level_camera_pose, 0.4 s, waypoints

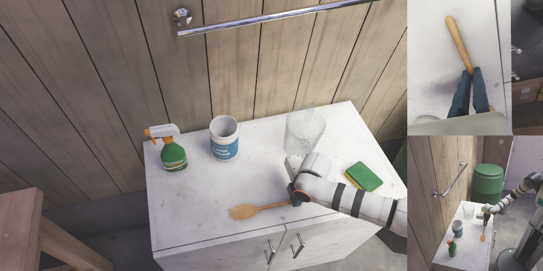R 213 887 362, -5 100 -1, 19 0 -98, 10. Camera 900, -7 82 58, 100 8 0
R553722340495600499519500402010

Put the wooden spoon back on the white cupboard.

R553722341494600499518500402048
